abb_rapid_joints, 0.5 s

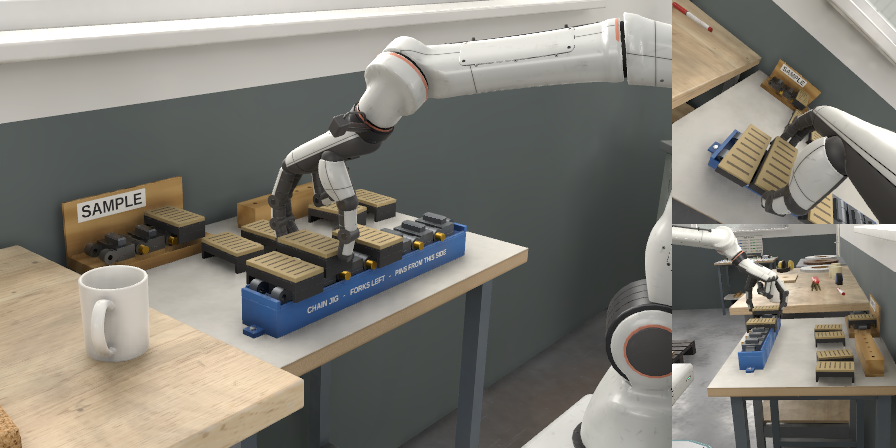R joints -23 -15 116 -33 54 18, 520 165 115, 0 1 -100, 100 1 0, 96, tips 22 9 177, 33 126 178, 9 126 178, -14 61 80, -31 60 72. Torso joints 310. Base. Camera -295 1049 538, 63 -71 -32, -75 -66 2
MoveAbsJ [-23.3,-15.3,115.8,-32.8,53.7,17.8], vmax, fine, tool0;
g_MoveTo 95.8;
Set_thumb [21.6,8.5,176.7];
Set_index [33.5,125.7,178.2];
Set_middle [8.7,125.5,177.5];
Set_ring [-14.2,61.1,79.6];
Set_little [-31.2,59.8,71.9];
Set_torso [310.3];
Set_base [0.0,0.0,0.0];

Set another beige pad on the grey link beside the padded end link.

MoveAbsJ [-23.4,-14.8,117.9,-32.8,51.2,19.8], vmax, fine, tool0;
g_MoveTo 81.3;
Set_thumb [23.2,42.4,173.5];
Set_index [32.4,109.0,178.1];
Set_middle [9.0,108.0,175.5];
Set_ring [-14.3,61.4,79.5];
Set_little [-30.7,59.8,71.8];
Set_base [0.1,-0.1,0.0];
